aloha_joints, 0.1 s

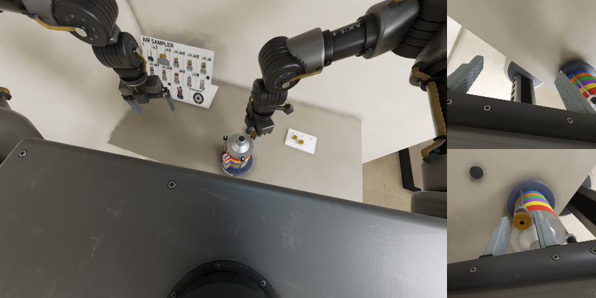R joints 102 4 -114 114 -64 2 78, 413 -48 248, 0 0 -100, -86 -50 0, 36. L joints 116 49 -119 133 -72 6 7, 401 320 317, 0 0 -100, 29 -96 0, 110. Torso joints 882. Base. Camera 108 12 753, 39 8 -92, 20 -98 0
[2.024, 0.863, -2.083, 2.320, -1.258, 0.105, 0.127, 1.00, 1.786, 0.063, -1.994, 1.992, -1.116, 0.037, 1.362, 0.33, 0.882, 0.000, 0.000, 0.000]

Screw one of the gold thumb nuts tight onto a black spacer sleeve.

[2.029, 0.863, -2.081, 2.322, -1.260, 0.111, 0.129, 1.00, 1.820, 0.050, -2.033, 2.002, -1.067, 0.048, 0.838, 0.33, 0.879, 0.000, 0.000, 0.000]
